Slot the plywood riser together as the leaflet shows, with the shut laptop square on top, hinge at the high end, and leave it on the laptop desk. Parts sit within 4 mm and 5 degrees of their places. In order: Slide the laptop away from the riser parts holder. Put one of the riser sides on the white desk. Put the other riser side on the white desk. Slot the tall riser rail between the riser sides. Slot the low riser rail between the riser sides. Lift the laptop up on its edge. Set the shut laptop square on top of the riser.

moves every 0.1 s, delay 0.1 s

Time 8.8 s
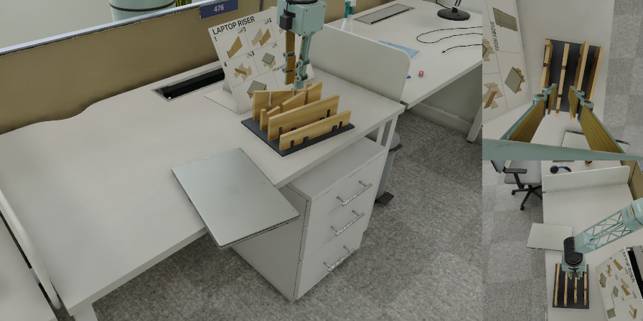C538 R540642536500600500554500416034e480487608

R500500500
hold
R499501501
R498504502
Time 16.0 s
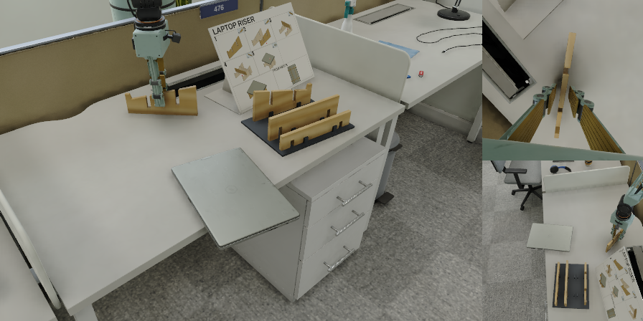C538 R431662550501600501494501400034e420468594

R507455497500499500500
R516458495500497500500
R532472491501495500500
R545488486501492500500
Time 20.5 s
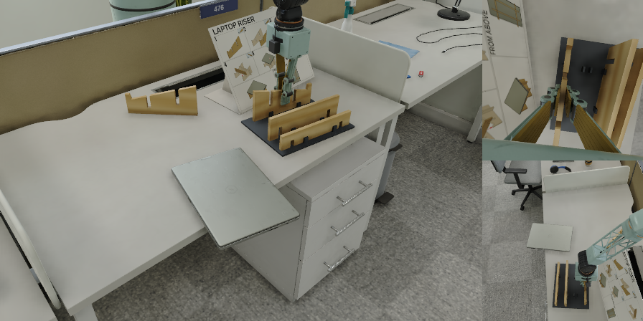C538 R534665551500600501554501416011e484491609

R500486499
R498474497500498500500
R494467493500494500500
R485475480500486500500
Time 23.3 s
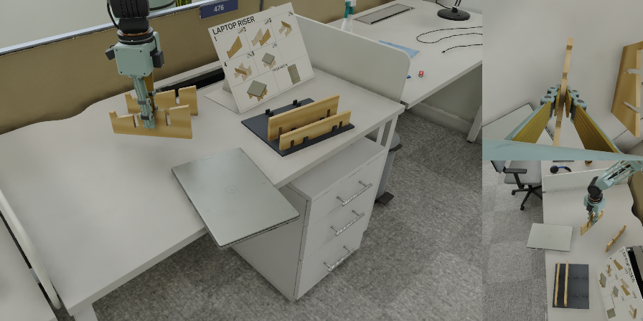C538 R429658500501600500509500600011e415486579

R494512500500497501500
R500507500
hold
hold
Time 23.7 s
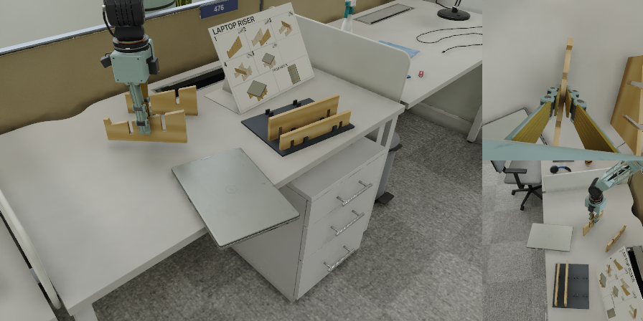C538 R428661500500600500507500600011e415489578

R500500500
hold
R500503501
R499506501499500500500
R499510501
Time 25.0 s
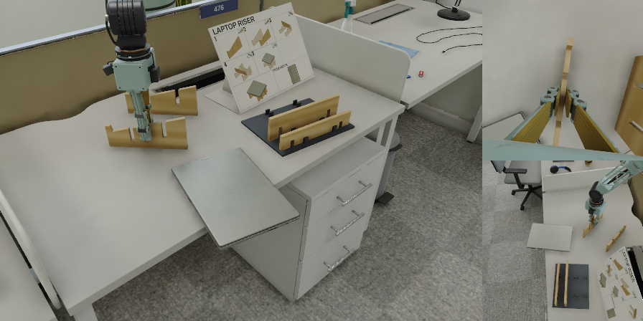C538 R428668500500600499507501600011e415492576

hold
hold
hold
R500500500
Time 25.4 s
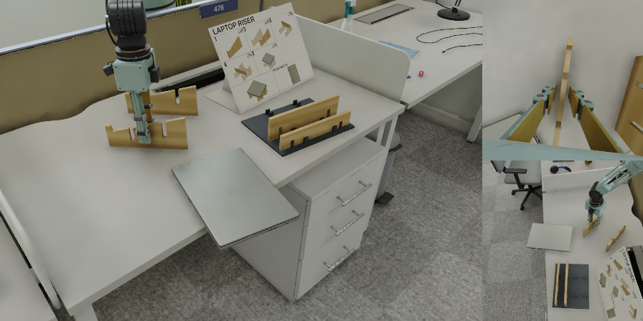C538 R428668500500600499507501600034e415492575

hold
R500497500
R500491500
R500479500
R500465500
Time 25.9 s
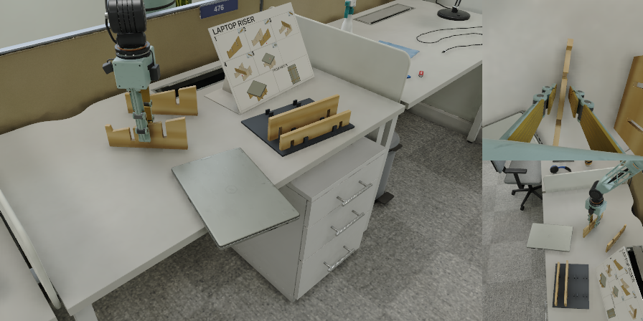C538 R428664500500600498507502600034e415489577

R505457502500499500500
R515457503500497500500
R529468506501495500500
R544485509501494500500
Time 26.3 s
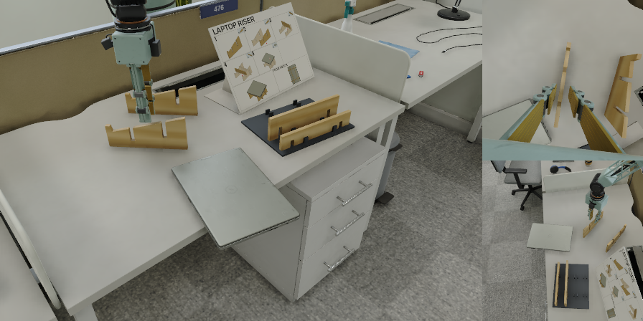C538 R434646502500600497503503600034e418478585

R553499511501492500500
R555503512501491500500
R555502512501492500500
R554502511501492500500
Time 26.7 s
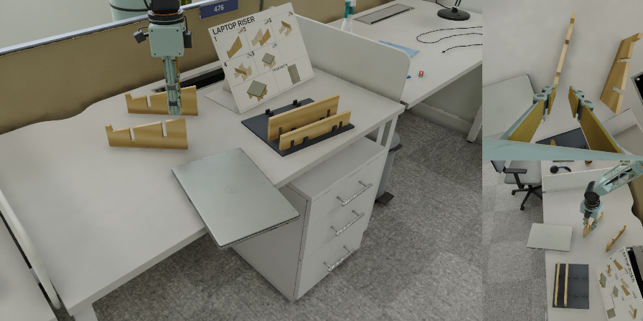C538 R456646506500600498491502600034e432479588

R554503511501492499500
R554502512501492499500
R554502512500492499500
R555502511500492499500
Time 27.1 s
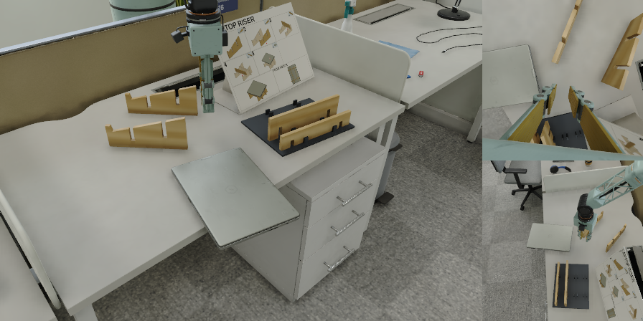C538 R480647511499600499479501598034e446482591

R553502512500492499500
R554503511500492498500
R554503512500492498500
R554503511500491499500
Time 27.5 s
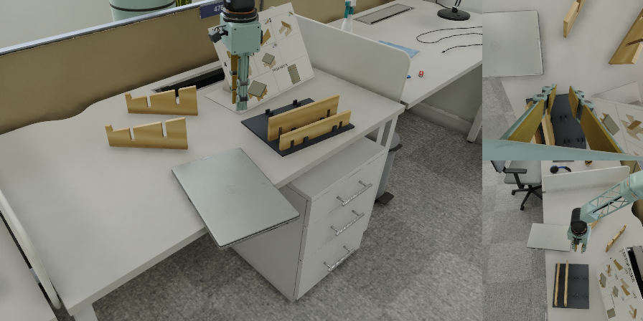C538 R503648516499600499468500595034e460487594

R554502511500491499500
R554502512500492498500
R553502512500492498500
R553502511500492499500
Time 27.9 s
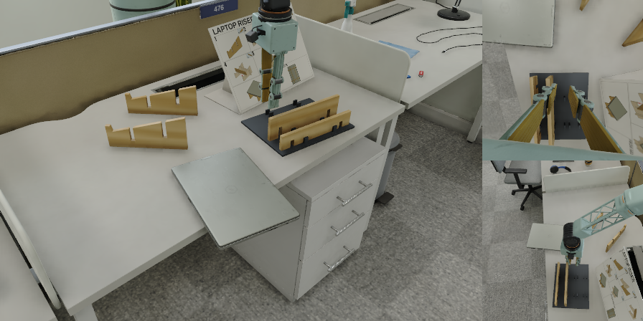C538 R526649521499600500456500590034e473493598

R551502510500493499500
R547503510500493498500
R537501508500494498500
R525501505500496498500
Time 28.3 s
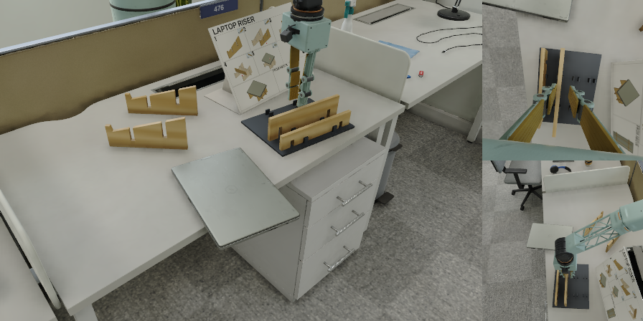C538 R546649525499600500447499585034e484501601

R514501502
hold
R500501500500500499500
hold
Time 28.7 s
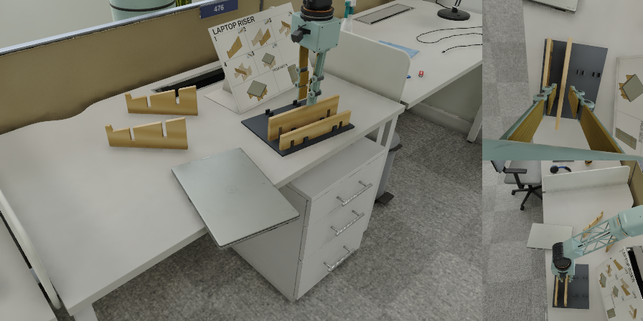C538 R549650525500600500445500584034e486502602

R500500500
R500502500
R500506500
R500513500
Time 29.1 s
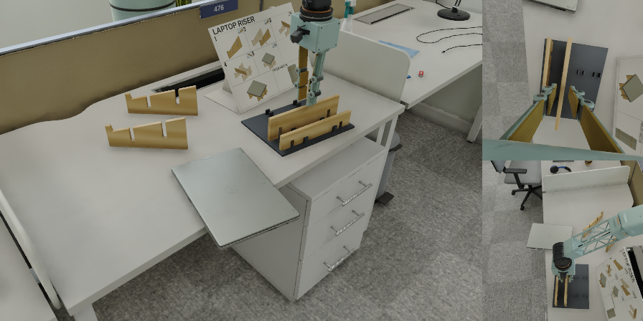C538 R549651525500600500445500584034e486503602

R500521500
R500526500
R501527500
R500523500
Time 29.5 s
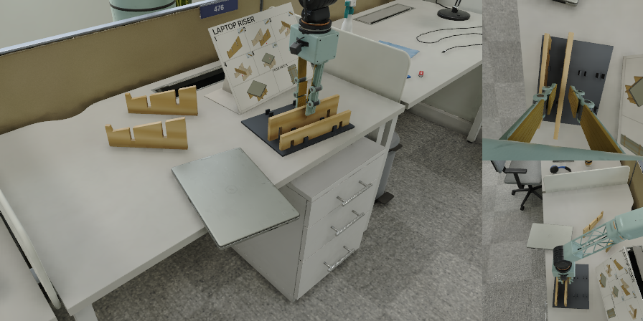C538 R549661525500600501445499584034e488509599

R500516500
R500508500
hold
hold
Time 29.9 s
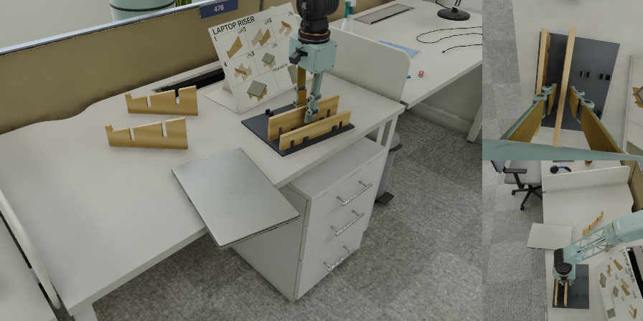C538 R549666525500600500445500584034e488512599

hold
R500500500500501499466
hold
R499500500500500500500
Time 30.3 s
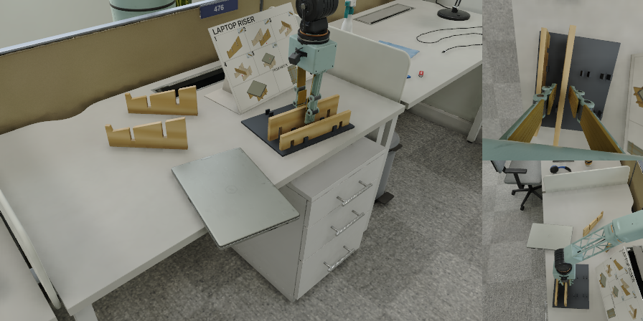C538 R549666525501600500446500584028e488511599

R500500500
hold
hold
R500497500
R500491500
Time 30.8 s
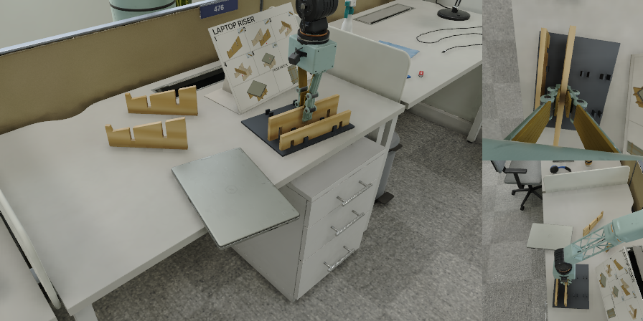C538 R549665525501600500446500584011e488511599

R498480499
R495468499500499500500
R484466495500496500500
R468474490500491500500
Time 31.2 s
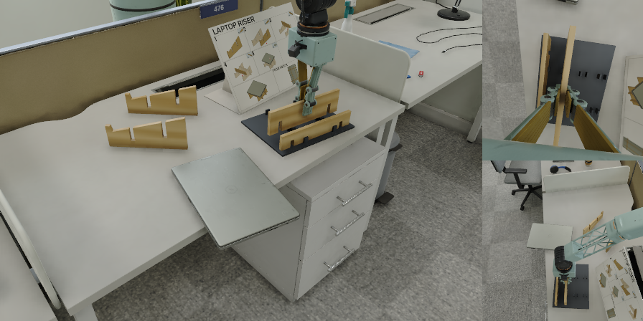C538 R548656525501600499445501583011e484503601

R456485486501489500500
R450489485502488501500
R450490485501488501500
R450490485500488501500
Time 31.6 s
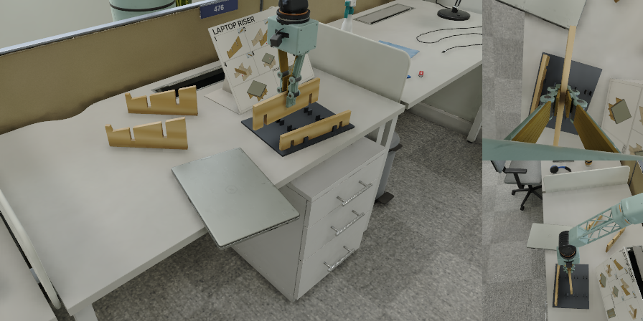C538 R529649519502600500431501573011e472494597

R449490487500487501500
R449490489500487502500
R450490492500488502500
R449490496501488502500
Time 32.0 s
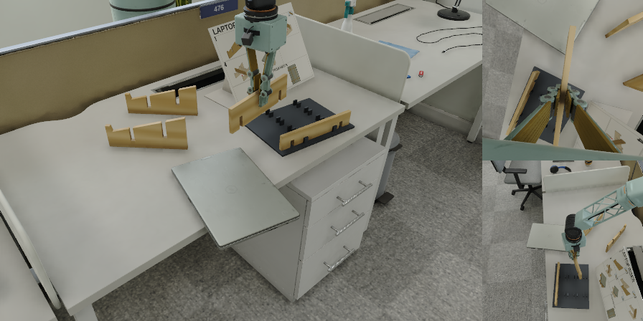C538 R507645514502600499419502558011e459486594

R448490498501487501500
R448490501501487501500
R449489504500487501500
R449490508500488502500
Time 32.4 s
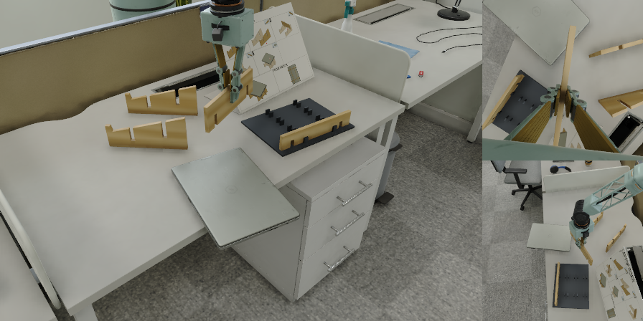C538 R485641514502600500409502541011e445477595

R449490510501488502500
R450490512501488502500
R450490513501488501500
R450490513501488501500
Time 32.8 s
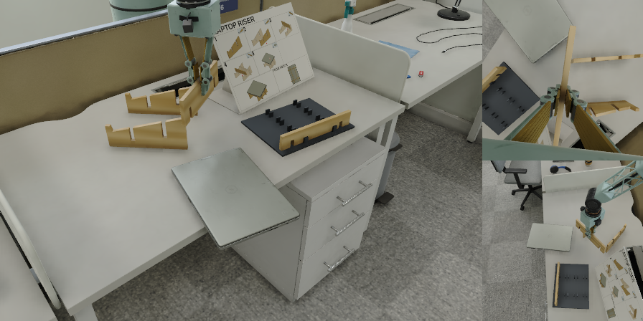C538 R463637519502600499403502524011e432467598

R454495512501489502500
R462503510501491502500
R474511507501493502500
R488513503
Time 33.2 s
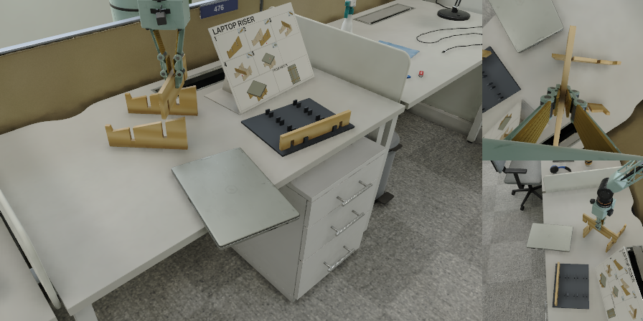C538 R445637524502600499400502508011e423464598

R497510501
hold
R500501500
R500499500500500500500
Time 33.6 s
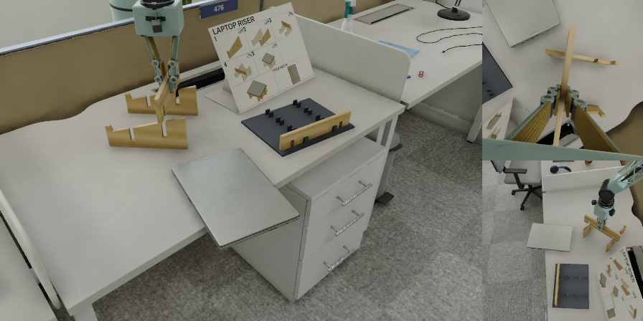C538 R443640524500600500400500507011e424465597

hold
hold
R500503501
R500507501
R500512500
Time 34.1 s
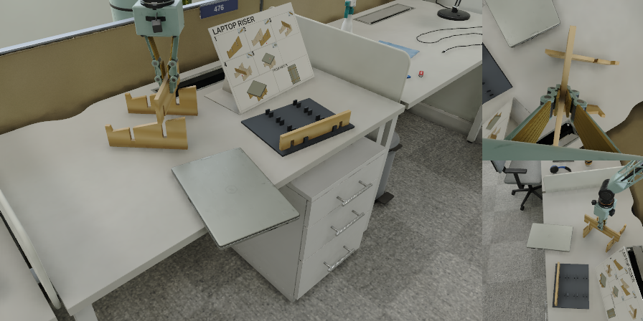C538 R443641524500600500400500507011e424466596

R500515500
R500518500
R500518500
R500518500
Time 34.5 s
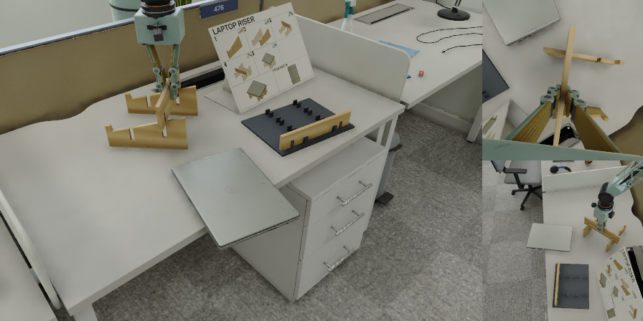C538 R443648524500600501400500507011e425471593

R500517500
R500518500
R500517500
R500517500
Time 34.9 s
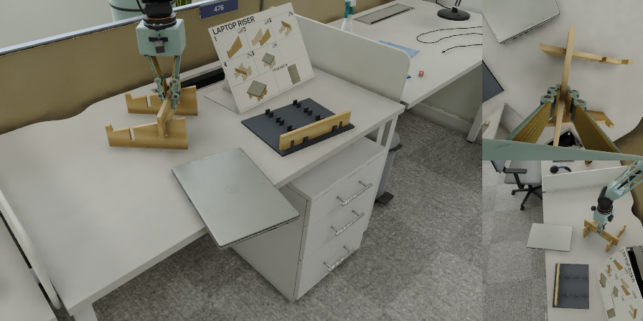C538 R443657524500600501400500507011e426476589

R500517500
R500518500
R500516500
R500513500
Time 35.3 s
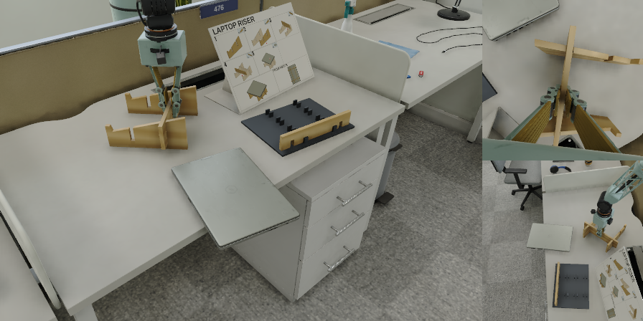C538 R443664524500600501400500507011e427481585

R500510500
R500505501
R500501500500500501500
hold
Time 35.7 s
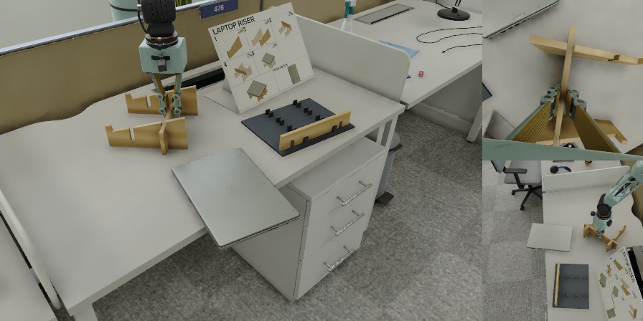C538 R443667524500600500400500507011e427483584

hold
R500501501500500500523
hold
hold
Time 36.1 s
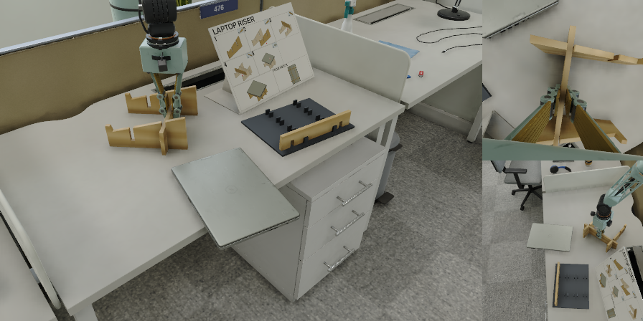C538 R443668524500600501400500507017e427483584

hold
R500498500
R500493499
R500486500
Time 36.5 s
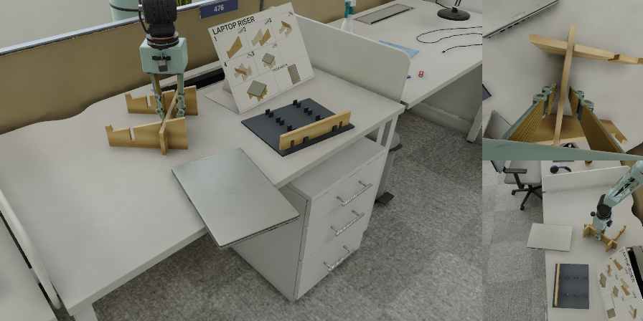C538 R443667524500600501400499507034e427482584

R501473500
R504464500500501500500
R519466498500505500500
R536477496501508500500
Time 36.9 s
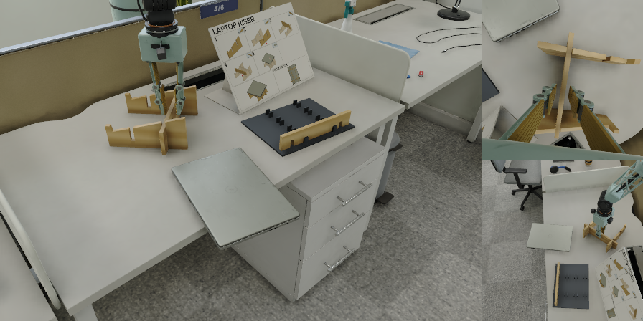C538 R445655524500600500400500508034e427474591

R549491495501511500500
R553500495501512500500
R555505495500513500500
R555505495500513499500
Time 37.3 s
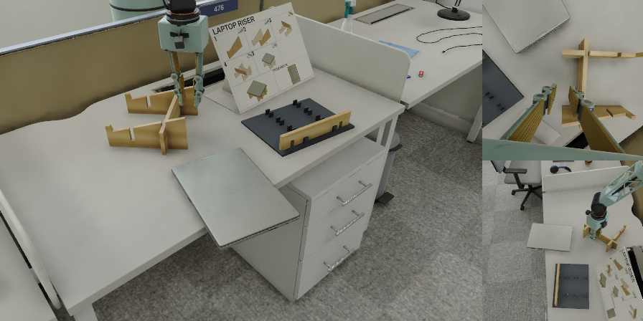C538 R468652522499600501404499527034e441477592

R554504496500512499500
R555504495499512499500
R555504495499512499500
R555503495499512498500
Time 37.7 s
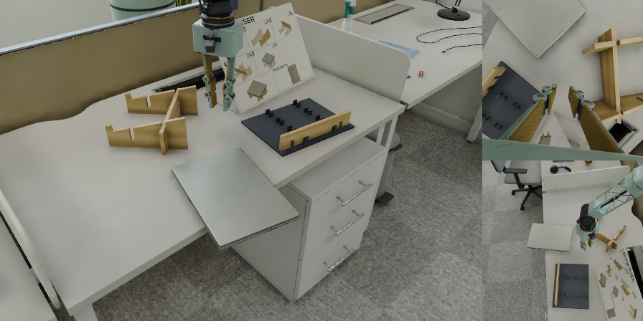C538 R488653520499600501409498542034e454485593

R554504495499513498500
R555505495499513498500
R555504495499512498500
R554504494499512498500
